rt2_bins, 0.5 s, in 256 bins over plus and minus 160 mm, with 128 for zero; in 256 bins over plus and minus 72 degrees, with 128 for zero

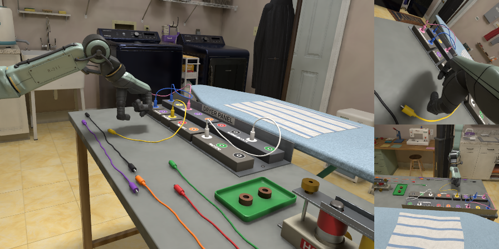R 377 -343 43, -5 -15 -99, 89 -45 2, 26, tips 22 25 129, 23 88 131, 8 52 89, -13 48 80. Base. Camera -463 -716 329, 93 22 -31, 25 -97 6

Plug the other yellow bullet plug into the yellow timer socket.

0 84 147 121 172 108 123 197 128 128 128 128 128 128 128 128 128 128 128 128 128 128 128
